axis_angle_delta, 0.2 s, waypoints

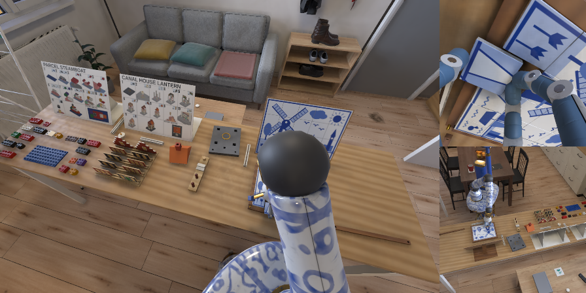R 333 230 33, 9 -13 -99, 86 51 1, 33, tips 0 -58 148, 7 4 146, -6 4 146. Base. Head 45 54. Camera -8 204 789, 42 42 -81, 71 -71 0

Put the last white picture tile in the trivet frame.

position: -0.1 0.3 -0.2; rotation: 0.79 -0.59 0.17 0.1; gripper: 1.8; thumb: 0.0 0.4 0.1; index: -0.4 -0.3 -0.2; middle: 0.4 -0.3 -0.2
base: 0.0 0.0 0.0
